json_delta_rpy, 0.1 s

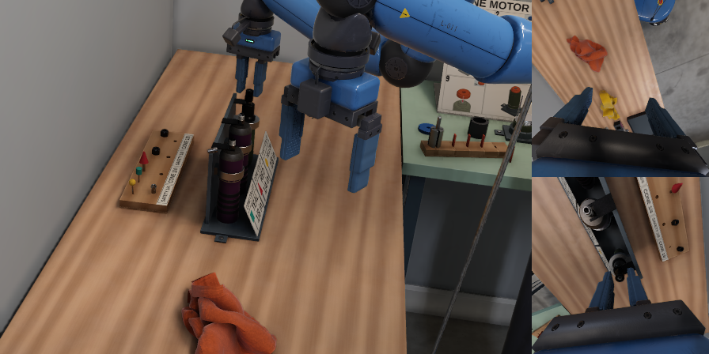R 174 -632 188, 1 -1 -100, 36 -93 1, 26. L 626 -121 394, 0 0 -100, 0 100 0, 94. Base. Camera 1371 385 881, -68 -54 -50, -66 75 8

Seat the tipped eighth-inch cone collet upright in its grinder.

{"right": {"position": {"x": 1.9, "y": 0.5, "z": 8.7}, "rotation": {"roll": -1.0, "pitch": -1.7, "yaw": -2.1}}}
